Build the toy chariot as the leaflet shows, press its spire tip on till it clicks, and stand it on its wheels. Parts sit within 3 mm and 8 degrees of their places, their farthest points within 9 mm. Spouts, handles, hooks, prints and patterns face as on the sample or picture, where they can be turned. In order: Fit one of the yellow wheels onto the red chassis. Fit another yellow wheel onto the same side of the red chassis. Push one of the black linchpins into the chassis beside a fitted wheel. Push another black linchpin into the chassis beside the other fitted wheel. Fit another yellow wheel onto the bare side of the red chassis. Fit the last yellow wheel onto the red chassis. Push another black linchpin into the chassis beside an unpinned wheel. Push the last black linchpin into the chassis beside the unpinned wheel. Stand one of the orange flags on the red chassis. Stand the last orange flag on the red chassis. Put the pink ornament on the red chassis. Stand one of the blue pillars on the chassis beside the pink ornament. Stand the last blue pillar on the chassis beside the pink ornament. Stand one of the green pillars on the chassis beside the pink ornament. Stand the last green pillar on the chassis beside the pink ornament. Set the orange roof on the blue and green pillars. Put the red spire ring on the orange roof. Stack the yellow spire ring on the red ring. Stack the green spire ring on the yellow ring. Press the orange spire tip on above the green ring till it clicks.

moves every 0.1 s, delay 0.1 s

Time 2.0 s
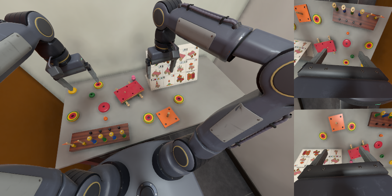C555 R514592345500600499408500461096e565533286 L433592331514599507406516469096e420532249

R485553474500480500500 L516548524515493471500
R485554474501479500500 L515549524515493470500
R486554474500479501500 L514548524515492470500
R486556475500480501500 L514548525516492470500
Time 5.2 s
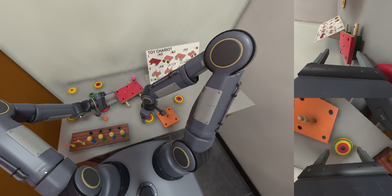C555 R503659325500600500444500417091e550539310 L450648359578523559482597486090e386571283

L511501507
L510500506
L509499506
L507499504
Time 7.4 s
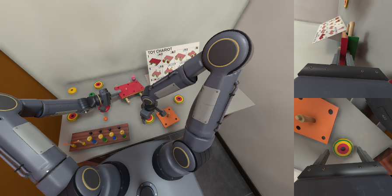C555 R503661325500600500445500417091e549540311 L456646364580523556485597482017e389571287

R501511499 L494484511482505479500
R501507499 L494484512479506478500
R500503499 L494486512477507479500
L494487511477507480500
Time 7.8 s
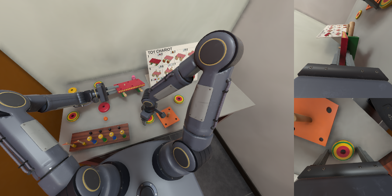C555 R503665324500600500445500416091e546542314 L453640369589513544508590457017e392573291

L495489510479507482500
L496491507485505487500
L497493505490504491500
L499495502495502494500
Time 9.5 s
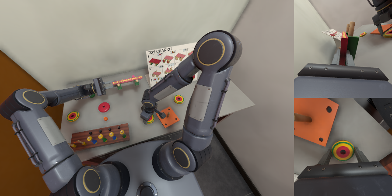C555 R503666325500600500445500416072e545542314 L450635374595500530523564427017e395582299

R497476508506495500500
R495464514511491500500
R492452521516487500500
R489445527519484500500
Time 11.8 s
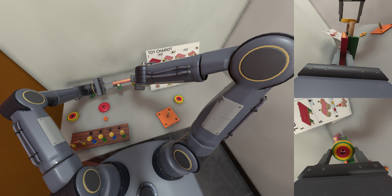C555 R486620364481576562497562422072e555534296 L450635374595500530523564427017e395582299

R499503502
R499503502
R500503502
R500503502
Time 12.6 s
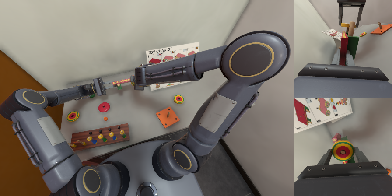C555 R485623367480576562497563422072e553534299 L450635374595500530523564427017e395582299

R500503502
R500503502
R499503502e499504508
R499503502e499504508
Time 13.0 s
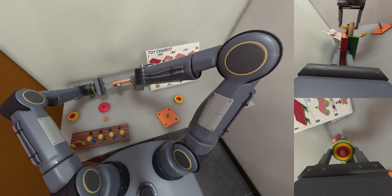C555 R484625369480576562497563422072e552535300 L450635374595500530523564427017e395582299

R500503502
R500503502
R500503502
R499503503
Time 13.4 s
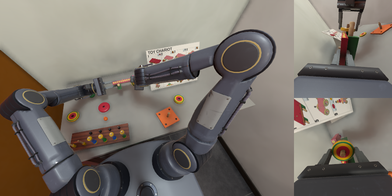C555 R484627370480576562497563422072e551536303 L450635374595500530523564427017e395581299

R499503502
R500502501
hold
hold
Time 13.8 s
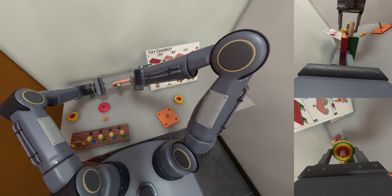C555 R484628371480576562497563422072e550536304 L450635374595501530523564427017e395581299

hold
R500499499500500500513
hold
R501499499
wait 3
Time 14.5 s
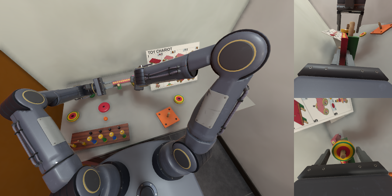C555 R484628371480576562497563422085e551536304 L450635374595500530523564427017e395581299

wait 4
R501498497
R503496495
R510493493498501499505
R521491492495501499500
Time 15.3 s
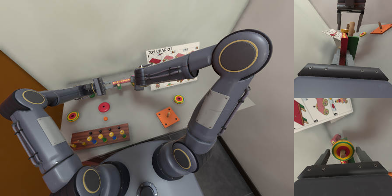C555 R484627370480576562497563422085e551536303 L450635374595500530523564427017e395581299

R535492492492501498500
R548495492490501497500
R555500493487502497500
R558507493486502496500
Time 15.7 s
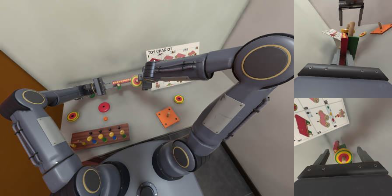C555 R498624367484583553498554416090e561534295 L450635374595500530523564427017e395581299

R559514494485502496500
R558520494485502496500
R556526494485502496500
R554530494485502495500
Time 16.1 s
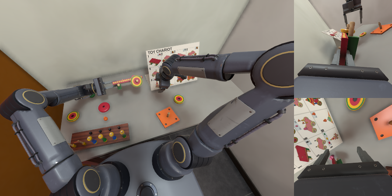C555 R520628365489592537497537407090e567534289 L450635374595500530523564427017e395581299

R551534494485502495500
R548537494486502496500
R543537494487501496500
R535534495489501497500
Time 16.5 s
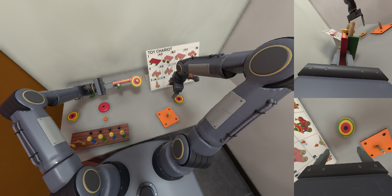C555 R545645363496599513495513401090e569538297 L450635374595500530523564427017e395581299

R524526496492501498500
R515518497495501498500
R507510498
R503504499
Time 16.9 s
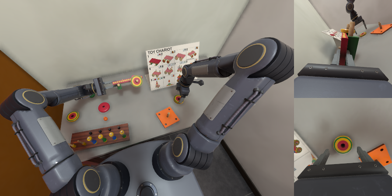C555 R556657361499600500494500400090e571543306 L450635374595500530523564427017e394581299

hold
hold
R499499499
hold
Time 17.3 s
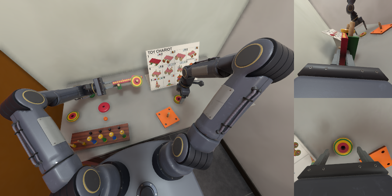C555 R557658361500600500494500400090e571544307 L450635374595500530523564427017e394581299

hold
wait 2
R500502499
R500505499
R501509499
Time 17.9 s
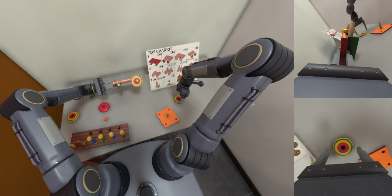C555 R557659361500600500494500400090e571544308 L450635374595500530523564427017e394581299

R501511499
R500512499
R500512499
R500508499
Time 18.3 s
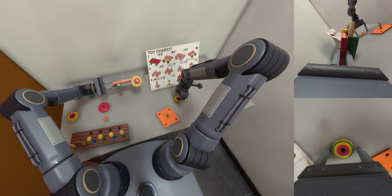C555 R557664361500600500494500400090e571546311 L450635374595500530523564427017e394581299

R500504499
hold
hold
R500499499500500500470
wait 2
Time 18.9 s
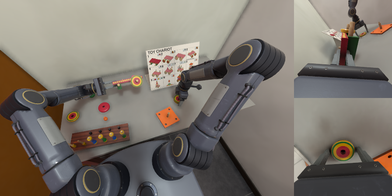C555 R557666361500600500494500400090e572547312 L450635374595500530523564427017e394581299

hold
hold
hold
hold
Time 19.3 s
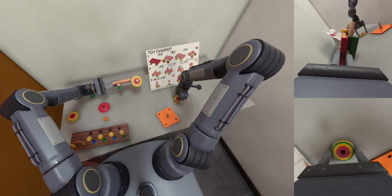C555 R557666361500600500494500400072e572547312 L450635374595500530523564427017e394581299

hold
R498495499501500500500
R494489499
R486481498503500501500
R477474497505499502500
R466467496508499502500
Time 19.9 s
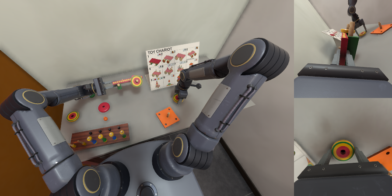C555 R554662361499600502494502400072e571545309 L450635374595500530523564427017e394581299

R458463496510499502500
R454461496510498503500
R452462496510498503500
R450464496511499503500
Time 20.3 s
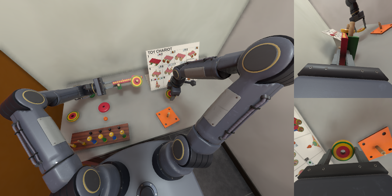C555 R538647360496599516496515401072e567537298 L450635374595500530523564427017e395581299

R448466496511499503500
R447469495511498504500
R446472495511498504500
R444474495511498503500
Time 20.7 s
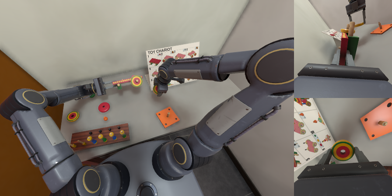C555 R515632359491595531497531405072e565534291 L450635374595500530523564427017e395581299

R443476495510498503500
R443479495510499503500
R443483494511499503500
R442487494511498504500
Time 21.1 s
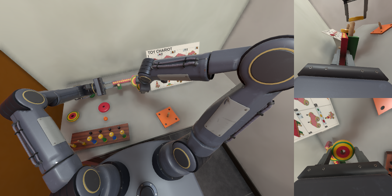C555 R494623357487589544498544410072e558534294 L450635374595500530523564427017e395581299

R444491495510498504500
R450495497509499503500
R461499499507499502500
R475502501505499502500
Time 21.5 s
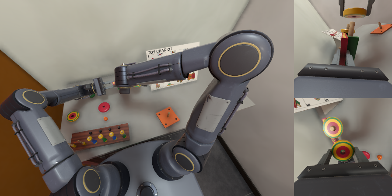C555 R467618355482580558497558419072e544534301 L450635374595500530523564427017e395581299

R488503502
R496502502
hold
R501500499501500500500
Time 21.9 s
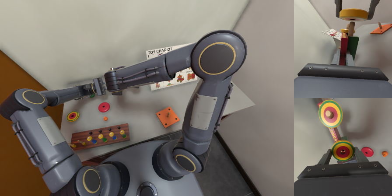C555 R459619356480577561497562421072e537536303 L450635374595500530523564427017e395581299

hold
R501499499
hold
hold
hold
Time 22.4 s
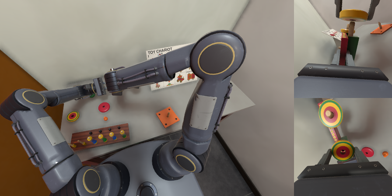C555 R459619356480576561497562422072e537536303 L450635374595500530523564427017e395581299

hold
R500500500e498503506
R499502501500501499500
R499503502
R500503502500500500500
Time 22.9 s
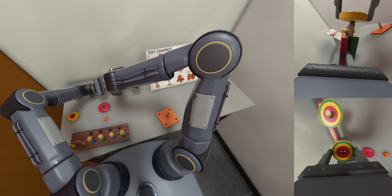C555 R459620357482577561497562422072e536536305 L450635374595500530523564427017e395581299

R500503502
R500503502
R500503503
R500503503
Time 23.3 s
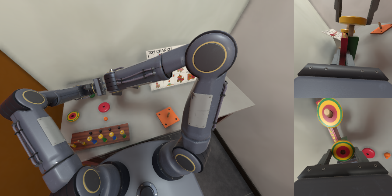C555 R458622358481577561497562422072e535537306 L450635374595500530523564427017e395581299

R500503502
R499503502
R499503502
R500503502
